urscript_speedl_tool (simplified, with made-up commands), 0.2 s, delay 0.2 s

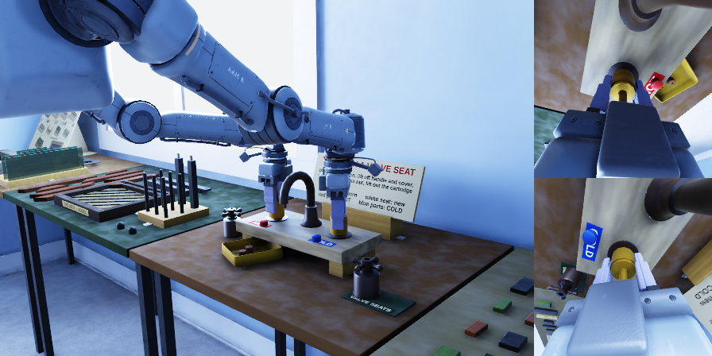R 159 389 1185, 0 100 0, 22 0 98, 41. L 12 390 1334, 0 100 0, -55 0 -84, 41. Base. Camera 496, -1 23 97, 100 4 0

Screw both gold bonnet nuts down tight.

right: speedl(in_tool([0.000, 0.000, 0.000, 0.00, 0.00, 2.09]), a=5)
right: rq_move(173)
left: speedl(in_tool([-0.001, -0.001, 0.001, 0.01, 0.01, 2.11]), a=5)
left: rq_move(173)
set_base([0.000, 0.000, 0.00])
